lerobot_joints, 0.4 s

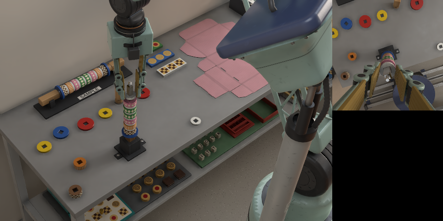R joints -11 24 123 0 33 37, 622 113 284, 0 0 -100, -44 -90 0, 37. Torso joints 151. Base. Camera -367 886 1463, 51 -48 -71, -65 -76 4
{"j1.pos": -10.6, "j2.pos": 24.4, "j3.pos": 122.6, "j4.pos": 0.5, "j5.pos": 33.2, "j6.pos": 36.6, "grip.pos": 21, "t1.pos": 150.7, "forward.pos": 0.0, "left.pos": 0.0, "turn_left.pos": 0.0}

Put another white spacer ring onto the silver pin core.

{"j1.pos": -10.6, "j2.pos": 25.3, "j3.pos": 123.2, "j4.pos": 0.5, "j5.pos": 31.5, "j6.pos": 36.6, "grip.pos": 28, "t1.pos": 150.8, "forward.pos": 0.0, "left.pos": 0.1, "turn_left.pos": 0.0}
